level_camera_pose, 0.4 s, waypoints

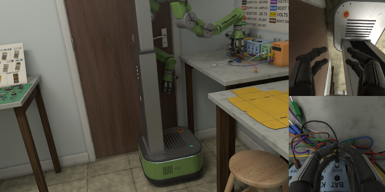R 626 409 1834, 0 100 0, -20 0 98, 0, tips 18 -3 147, 18 6 147, -18 11 146, -18 -10 146. L 96 705 1960, -24 97 -5, 19 0 -98, 50, tips 18 33 146, 18 -33 146, -18 -33 146, -18 33 146. Base. Camera 1305, -4 35 94, 99 10 0
R656602709500600500480500598000t500500500i500500500m500500500r500500500 L524676740476597495519500402050t500500500i500500500m500500500r500500500 B500500500

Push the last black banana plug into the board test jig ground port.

R657603708500600500478500598000t500529480i500459469m500460472r500540472 Li500500501m500500501r500500501
